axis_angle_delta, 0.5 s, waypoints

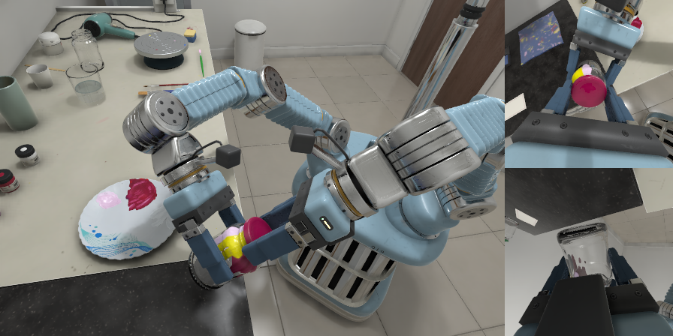R 647 -135 112, 19 77 -61, -89 -13 -43, 74. L 620 -107 159, 43 -54 -72, -90 -23 -36, 61. Camera 815 -18 516, -60 -35 -72, -56 82 6

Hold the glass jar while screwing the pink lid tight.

right position: 0.0 0.0 0.0; rotation: -0.39 0.92 -0.11 0.1; gripper: 6.4
left position: 0.1 -0.3 -0.3; rotation: 0.42 -0.55 -0.72 43.1; gripper: 5.1
